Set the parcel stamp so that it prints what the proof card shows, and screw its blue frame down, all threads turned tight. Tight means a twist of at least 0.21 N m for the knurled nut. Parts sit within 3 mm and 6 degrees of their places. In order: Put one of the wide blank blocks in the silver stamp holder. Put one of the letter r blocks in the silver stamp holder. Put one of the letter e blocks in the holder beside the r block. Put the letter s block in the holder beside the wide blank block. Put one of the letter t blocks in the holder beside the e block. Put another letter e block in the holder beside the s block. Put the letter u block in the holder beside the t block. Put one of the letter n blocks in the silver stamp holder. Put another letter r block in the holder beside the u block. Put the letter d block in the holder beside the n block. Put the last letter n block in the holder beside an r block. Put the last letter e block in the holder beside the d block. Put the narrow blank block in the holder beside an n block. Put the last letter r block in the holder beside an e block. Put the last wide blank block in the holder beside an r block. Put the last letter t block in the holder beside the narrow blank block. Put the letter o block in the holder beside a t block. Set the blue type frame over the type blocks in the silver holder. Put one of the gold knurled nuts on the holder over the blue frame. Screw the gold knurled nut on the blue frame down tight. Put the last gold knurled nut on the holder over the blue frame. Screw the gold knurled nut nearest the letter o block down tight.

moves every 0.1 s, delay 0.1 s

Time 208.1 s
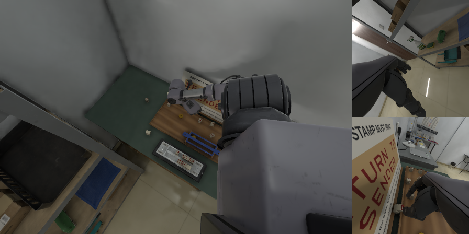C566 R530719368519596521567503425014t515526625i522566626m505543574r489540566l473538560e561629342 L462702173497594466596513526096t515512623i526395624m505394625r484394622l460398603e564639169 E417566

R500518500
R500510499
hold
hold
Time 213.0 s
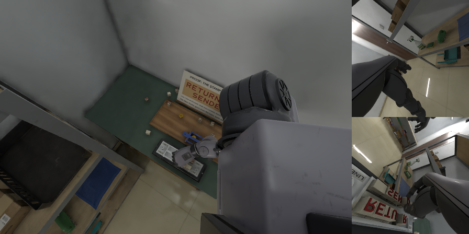C566 R499718291455586525431483430005t515532624i522560625m505544563r488542556l472539551e596625285 L462702173497594466596512526096t515512623i526395624m505394625r484394622l460398603e564639169 E417566

R501506499
R501505499
R501504499
R501502499
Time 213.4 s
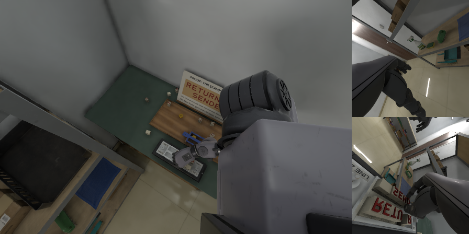C566 R500720291455586525431483430005t515532624i522560625m505544563r488542556l472539551e595627285 L462702173497594466596512526096t515512623i526395624m505394625r484394622l460398603e564639169 E417566

R501501499
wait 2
R500500499t502507498i499493498
R500500498t501500500i500499500
Rt500499500i500501500
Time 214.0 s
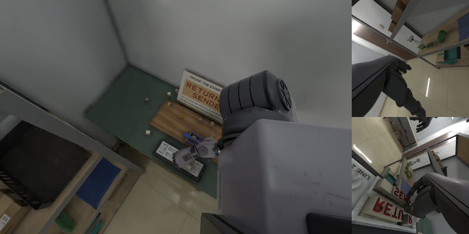C566 R500720291455586525431483430005t515532624i522560625m505544563r488542556l472539551e595627285 L462702173497594466596512526096t515512623i526395624m505394625r484394622l460398603e564639169 E417566

R500500499
Rt501500500i500501500
Ri500502500
Rt501499500
